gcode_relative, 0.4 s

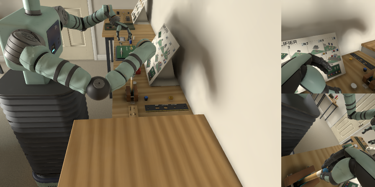R 467 -47 150, 0 -1 -100, -46 89 -1, 4, tips 11 31 104, 20 48 105, 5 48 105. L 425 226 243, 0 -64 -77, -100 0 0, 44, tips 12 -11 105, 20 -68 106, 5 -68 106. Base. Camera 429 -927 673, 8 80 -59, 100 -7 3

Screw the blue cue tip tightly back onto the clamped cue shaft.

T1 G91 G1 X-0.7 Y0.0 Z0.7 A0.2 B0.3 C-46.9 S0.0
